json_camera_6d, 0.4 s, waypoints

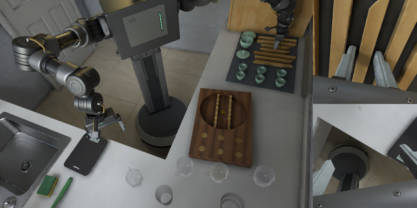R -197 119 862, 16 61 78, -92 37 -10, 110. L 812 -397 1399, 16 61 78, 40 -76 51, 31. Base. Camera 1010, -16 -61 -78
{"right": {"position": [-0.197, 0.119, 0.862], "rotation": [0.350, 0.704, -0.618, -0.923, 0.371, -0.100], "gripper": 0.110}, "left": {"position": [0.812, -0.397, 1.399], "rotation": [-0.903, -0.228, 0.365, 0.399, -0.760, 0.513], "gripper": 0.031}, "base": [0.000, 0.000, 0.000]}

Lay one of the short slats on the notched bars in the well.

{"right": {"position": [-0.197, 0.119, 0.862], "rotation": [0.350, 0.704, -0.618, -0.923, 0.371, -0.100], "gripper": 0.110}, "left": {"position": [0.812, -0.398, 1.399], "rotation": [-0.902, -0.227, 0.366, 0.399, -0.760, 0.513], "gripper": 0.016}, "base": [0.000, 0.000, 0.000]}
